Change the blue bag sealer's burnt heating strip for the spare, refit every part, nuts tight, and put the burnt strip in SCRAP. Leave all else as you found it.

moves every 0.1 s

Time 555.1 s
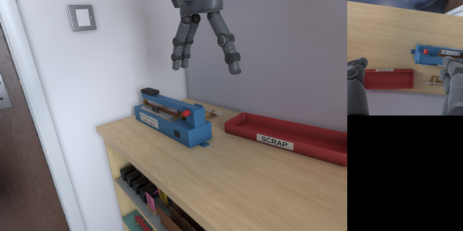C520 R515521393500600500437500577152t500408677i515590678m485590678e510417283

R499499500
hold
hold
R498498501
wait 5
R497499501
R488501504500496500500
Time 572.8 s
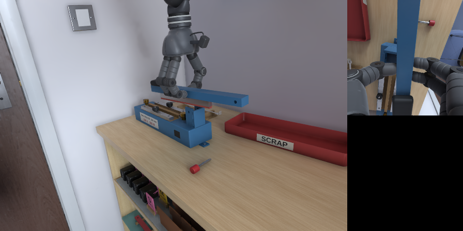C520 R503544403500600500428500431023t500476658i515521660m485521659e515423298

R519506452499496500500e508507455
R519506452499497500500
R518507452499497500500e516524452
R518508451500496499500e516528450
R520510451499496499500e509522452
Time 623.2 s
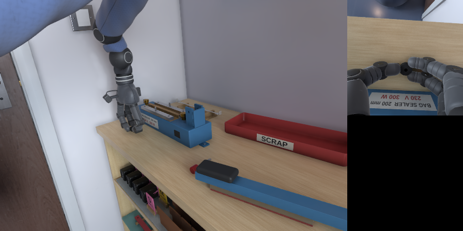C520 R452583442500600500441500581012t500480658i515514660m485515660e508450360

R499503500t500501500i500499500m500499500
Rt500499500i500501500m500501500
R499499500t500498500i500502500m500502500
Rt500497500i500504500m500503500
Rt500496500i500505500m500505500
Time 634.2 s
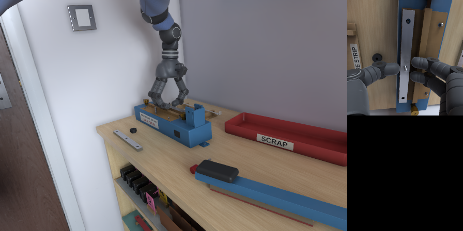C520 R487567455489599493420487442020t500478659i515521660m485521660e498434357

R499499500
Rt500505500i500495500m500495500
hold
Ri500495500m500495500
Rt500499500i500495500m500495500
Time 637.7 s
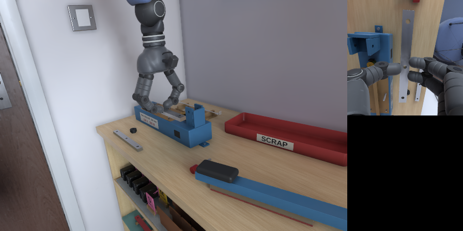C520 R484554405500600500419500441011t500482659i515516660m485516660e505415310

R494515454e521515465
R494519455e528525466
R495524457e524524471
R495530464e518520483
R495536475e517521497
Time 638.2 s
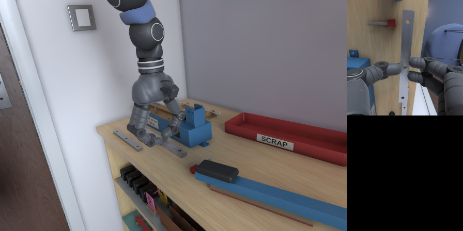C520 R483568382500600500419500441011t500482659i515516660m485516660e517425294

R496538487e523530505
R498533495e527538507
R500524498e520530506
R499514500
R498505500t500505497i500496498m500496498
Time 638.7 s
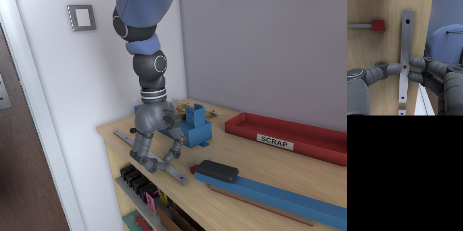C520 R483582380500600500419499441011t500482659i515516660m485516660e526439298

Rt500501500i500499500m500499500
R499499500t500498500i500502500m500502500
Rt500497500i500503500m500503500
Rt500495500i500505500m500505500
Rt500497500
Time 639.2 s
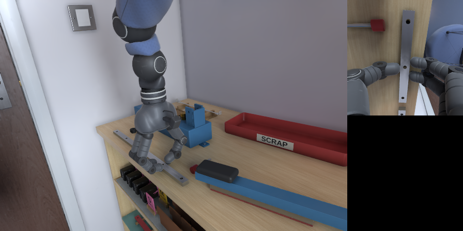C520 R483582380500600500419500441018t500478659i515519660m485519660e526439298

hold
hold
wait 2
R499485500
R499470501t500502499i500499499m500499499
R498458506i500498500m500498500e486478486
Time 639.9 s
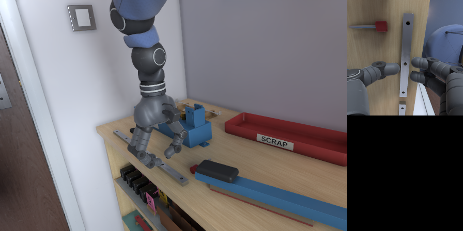C520 R483576380500600500419500441020t500478659i515521660m485520660e525436295

R497453515t500502500i500498500m500498500e483475493
R497458529e484479509
R497469541e486486526
R498480550e489492538
R497487554e491496544
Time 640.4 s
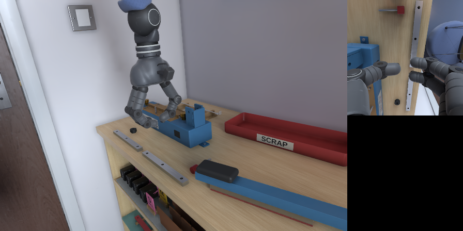C520 R481557397500600499419499441016t500480659i515519660m485519660e515425303

R496492554e491499546
R496495554e491502546
R497497555e490505546
R496499555e489507546
R496501555e488509546
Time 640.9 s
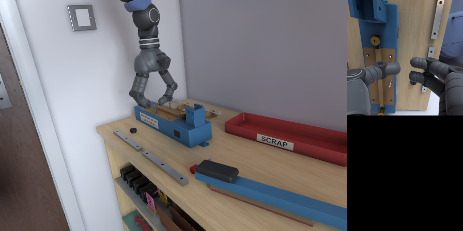C520 R479555424499600499419499441016t500480659i515519660m485519660e507425329

R497502554e487510546
R497504553e486512545
R497506550e486513543
R497511538
R498515525
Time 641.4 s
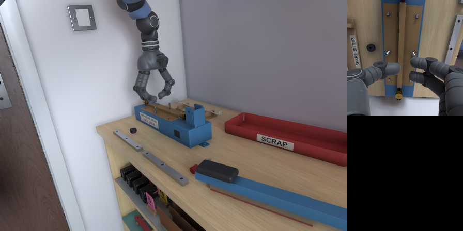C520 R476559454499600498419499441016t500480659i515519660m485519660e498431353

R499511512
hold
hold
hold
R498508500
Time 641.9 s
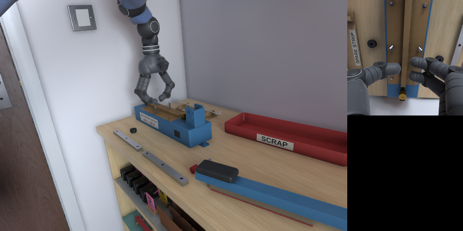C520 R476561457500600500419499441016t500480659i515519660m485519660e498433356

R498516500
R499515500
R499509500
hold
hold
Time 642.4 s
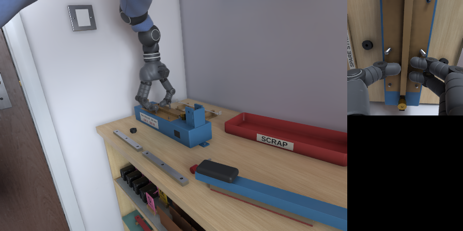C520 R476568457500600499419499441016t500480659i515519660m485519660e500437358

Rt500503500i500496500m500496500
Rt500504500i500495500m500495500
Rt500504500i500495500m500495500
Rt500504500i500495500m500495500
Rt500499500i500495500m500498500
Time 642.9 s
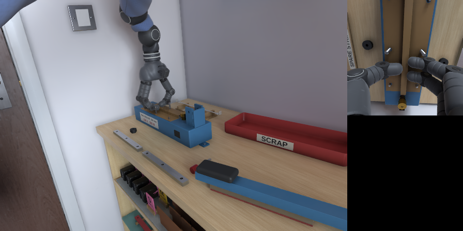C520 R476568457500600500419499441007t500484659i515514661m485514661e500437358

Rt500500499i500499499m500499499
Rt500502498i500499498m500498498
Rt500503498
Rt500504498i500498499m500498499
R498498500502500501500
R499496500503500502500t500503499
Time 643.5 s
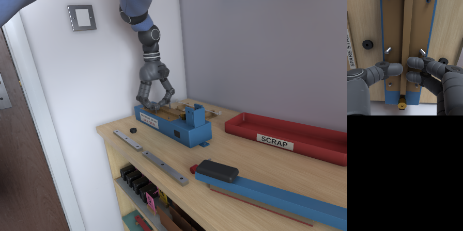C520 R476568457499600500419500441006t500484658i515513659m485513660e501437357

R500494499506500504500
R500492498509500506500i500497499m500498499
R501491497509500506500t500503498m500497499
R501492498508500506500t500504498e521508473
R499494499506500504500i500496499m500496499
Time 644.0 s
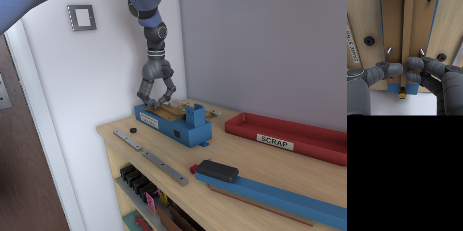C520 R476564457489598514419500441005t500484658i515512660m485512660e512440344

R498495499t500505498
R498496500499500500500m500496498
R499497501497500498500
R499497501496500497500
R498497500494500496500
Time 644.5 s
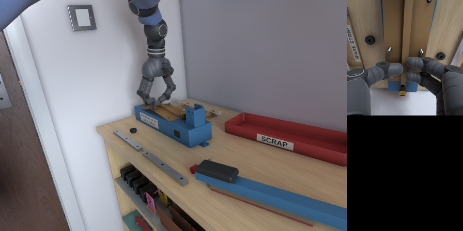C520 R476562457490599513419500441005t500485659i515512660m485512660e511438344

R498497501493500495500
R499498502492500494500i500495498m500495498
R498498502492500494500
R496499501493500495500t500506497
R497499501494500496500
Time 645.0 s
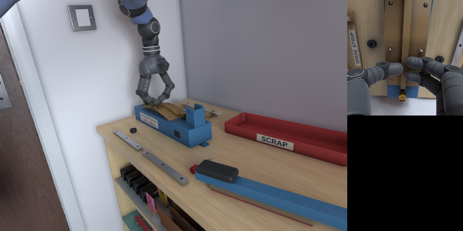C520 R476562457500600500419500441005t500484659i515512661m485512660e499434356

R499498502495500496500
R499498501
R498497499
R499495499500500500500
R500493500502500501500
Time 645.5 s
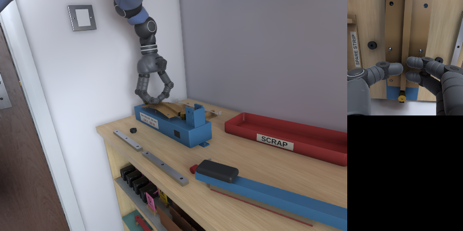C520 R476561457503600495419500441005t500484659i515512661m485512660e494432359

R500491500503500502500
R499490499503500503500
R498492500503500502500
hold
hold
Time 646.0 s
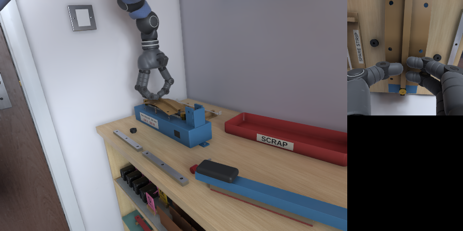C520 R476557457500600500419500441005t500484659i515512661m485512660e498432354

hold
hold
hold
R499499499
hold
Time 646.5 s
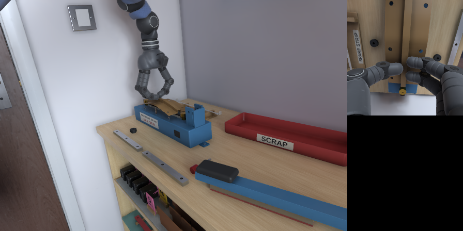C520 R476558457500600500419500441005t500484659i515512661m485512660e498432354

hold
R499499500
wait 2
R500486499e494493498
R502473496
R509467485500502500500
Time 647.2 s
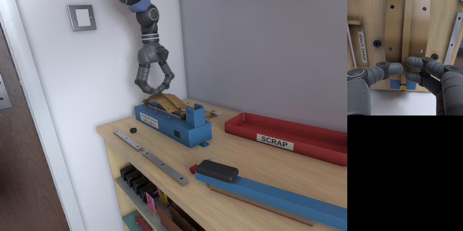C520 R477550455500600500419500441004t500485659i515512661m485512660e497428351

R519470473499504500500
R526477465499504500500
R529484461500504500500e513491461
R530489459500505500500e514493460
R530492458499505500500e514496461
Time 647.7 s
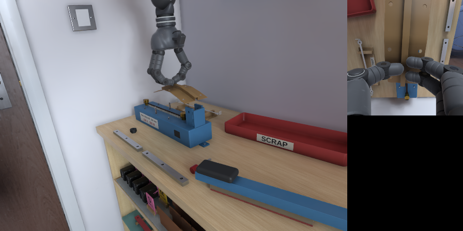C520 R494541435499600500414500449003t500486659i515511661m485511660e504422330

R531495458499505500500e514499461
R531495458499505499500
R531497458499505499500
R530498458499505500500t500503498i500497498m500497498e512503462
R530500458499505500500e510503462
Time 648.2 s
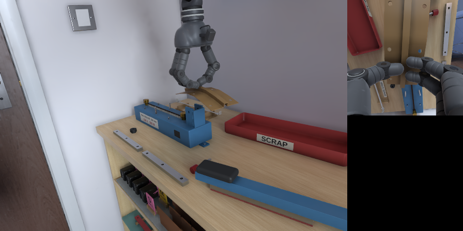C520 R513540412499600500410499457003t500486659i515511661m485511660e512422307

R530502458499505499500e512508462
R531506458499505499500e521521461
R530509459499505500500e521524462
R529516461499505500500e516520466
R526523464499504499500e513518471
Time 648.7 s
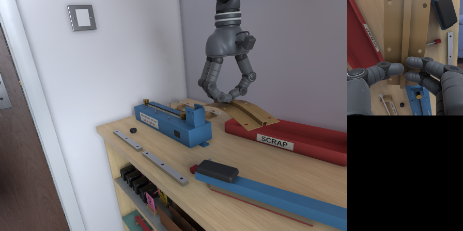C520 R531546391499600500406499466003t500486658i515511661m485511660e521430286

R520533472499503499500e514520480
R514542480500503500500e516524489
R508548488
R503547494
R500541497499500499500e520535502
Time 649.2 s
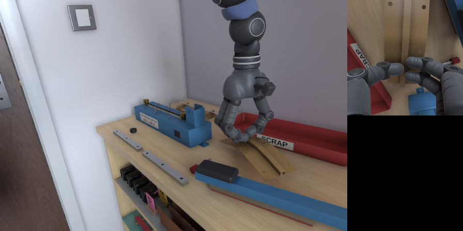C520 R537570383499600500405499469003t500486658i515511661m485511660e530443280

R498532499e519535501
R498522500e514526500
R498513500e510519498
R498509500e508518498
R499509500t500502499i500498499m500498499e508519498
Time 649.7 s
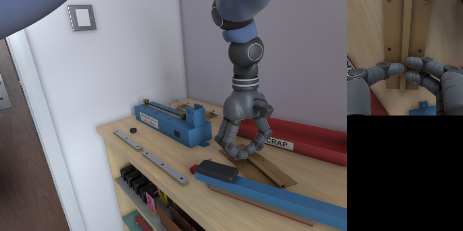C520 R537581382500600499405499469003t500486658i515511661m485511660e536456281

R499505501t500501500i500499500m500499500e505512499
Rt500499500i500501500m500501500
Rt500497500i500502500m500502500
Rt500496501i500504500m500504500
Rt500494501i500505500m500505500
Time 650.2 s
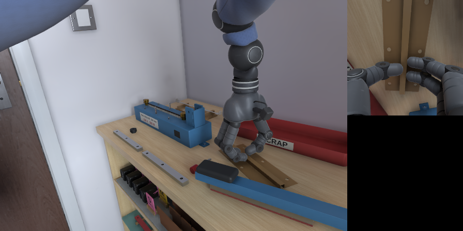C520 R537582383500600500405500469007t500484657i515514661m485514660e537458281

Rt500493502i500506500m500505500
Rt500493502m500504500
Rt500494502
R499500500
Ri500500499
hold
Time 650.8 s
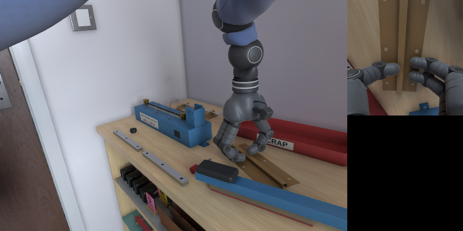C520 R537582383500600500405500469018t500478657i515519660m485519660e537458281

Rt500497503
hold
Rt500498503
R499500500
R499498500
R498493500500500500500t500499503
R498476500t500499502
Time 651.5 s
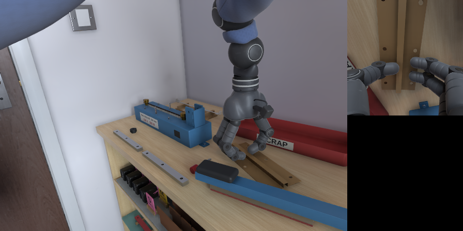C520 R537580383500600500405500469019t500477661i515518660m485519660e537458280

R497458502t500497501i500503501m500503500e491481495
R494449507500502500500e488475499
R489450513500503500500t500497499i500503500e489477506
R483458522499505500500e491480517
R476467531499507500500t500500498e492483528
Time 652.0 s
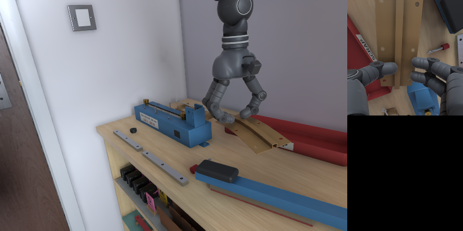C520 R531556390500600500403500475025t500473660i515522660m485521660e531446282

R471477537499509500500e492485535
R468484540500510500500t500501498e486478539
R467490541500510500500t500501499e486480541
R466493542500510500500t500502499e491491541
R467497542501510500500e495500540
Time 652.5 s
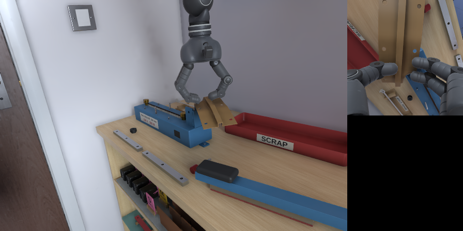C520 R513549411500600499400500493024t500475658i515522660m485522660e523436303

R468501541501510500500t500502500e496505540
R469509538501509500500e497509539
R472516534501508500500e499513536
R482523521e504517525
R492527508501502501500t500499502e508518513
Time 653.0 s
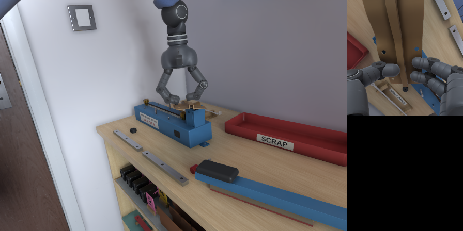C520 R500555427501600498400501507019t500480652i515522660m485522660e520438324

R497524502e510517503
R498519501503500501500t500496509e511516495
Rt500494508i500499500m500498499
Rt500496507i500498499
R498516501m500497499
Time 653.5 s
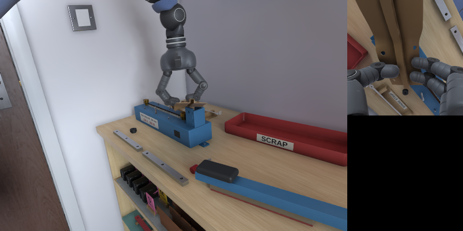C520 R500556427502600495400503507020t500478649i515521659m485520660e518438329

R498510501t500497508m500499499
R498502501
R499495501t500498508i500498500
R499489500t500499506m500499500
R499485499t500500503
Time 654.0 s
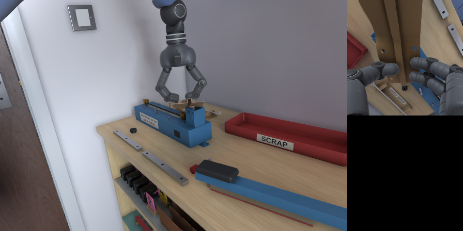C520 R499553428501600498400501507019t500477657i515519659m485519659e519438326

R499483498t500500503i500503501m500502501
R499488498i500503501m500503501
Rt500500502
hold
Rt500500501
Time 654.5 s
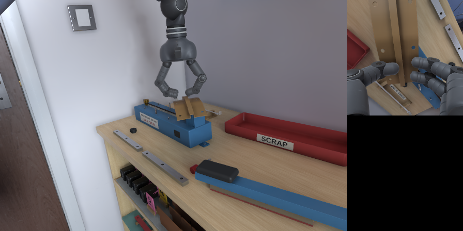C520 R500549427500600500400500507022t500477659i515521660m485521660e519437322

hold
hold
Rt500505499i500496500m500496500
Rt500506499i500495500
Ri500495500m500495500
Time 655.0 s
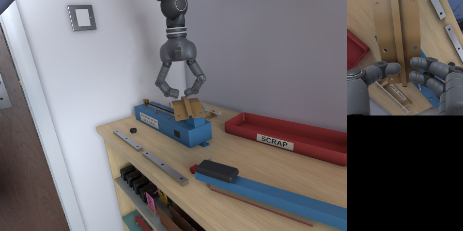C520 R500549427500600500400500507014t500481659i515518660m485518660e519437322

Rt500499499i500495500m500495500
Ri500495500m500495500
Rt500497500i500495500m500495500
Ri500495500m500495500
Ri500495500m500495500
